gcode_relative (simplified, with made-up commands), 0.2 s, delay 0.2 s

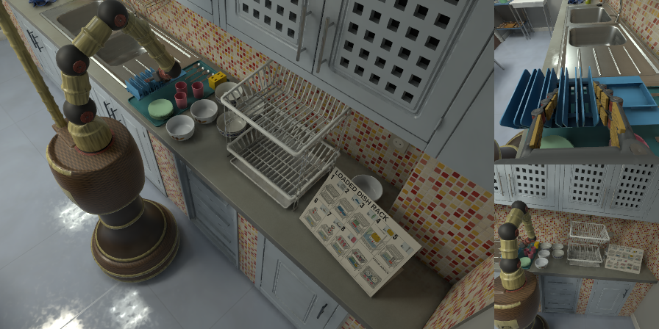R 499 207 138, 0 79 -62, 100 -1 0, 70. Base. Camera -260 -1282 1424, 43 44 -79, 71 -70 0

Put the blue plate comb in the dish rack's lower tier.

G91 G1 X-19.1 Y-34.6 Z11.7 A0.9 B-1.0 C-3.0 S55.1
